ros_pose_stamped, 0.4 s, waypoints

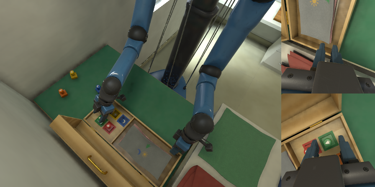R 674 -60 86, 43 -12 -90, -28 -96 0, 50. L 569 323 93, 37 0 -93, -93 1 -37, 18. Base. Camera 757 223 804, -39 -25 -89, -63 78 6
right_pose: {position: {x: 0.6737, y: -0.0597, z: 0.0860}, orientation: {x: 0.964, y: -0.137, z: 0.225, w: 0.032}}
right_gripper: {position: 0.0497}
left_pose: {position: {x: 0.5694, y: 0.3229, z: 0.0932}, orientation: {x: -0.692, y: 0.697, z: -0.132, w: 0.132}}
left_gripper: {position: 0.0176}
base: {forward: 0.0000, left: 0.0000, turn_left: 0.000}

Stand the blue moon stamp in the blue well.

right_pose: {position: {x: 0.5694, y: -0.1711, z: 0.1045}, orientation: {x: 0.969, y: -0.109, z: 0.222, w: 0.026}}
right_gripper: {position: 0.0496}
left_pose: {position: {x: 0.5693, y: 0.3228, z: 0.0934}, orientation: {x: -0.692, y: 0.697, z: -0.132, w: 0.132}}
base: {forward: 0.0000, left: -0.0001, turn_left: 0.000}
